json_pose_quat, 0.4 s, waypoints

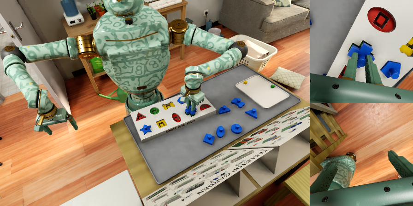R 439 -399 121, 0 0 -100, 1 -100 0, 110. L 414 229 77, 0 -1 -100, -86 -51 0, 17. Base. Camera 1004 6 789, -68 5 -73, 17 98 -9
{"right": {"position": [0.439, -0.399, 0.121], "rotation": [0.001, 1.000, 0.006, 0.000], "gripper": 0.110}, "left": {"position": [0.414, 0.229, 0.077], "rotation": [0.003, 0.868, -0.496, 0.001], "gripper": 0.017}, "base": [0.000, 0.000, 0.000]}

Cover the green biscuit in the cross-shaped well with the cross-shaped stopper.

{"right": {"position": [0.439, -0.400, 0.121], "rotation": [0.000, 1.000, 0.000, 0.000]}, "left": {"position": [0.415, 0.230, 0.065], "rotation": [0.004, 0.866, -0.499, -0.002], "gripper": 0.000}}
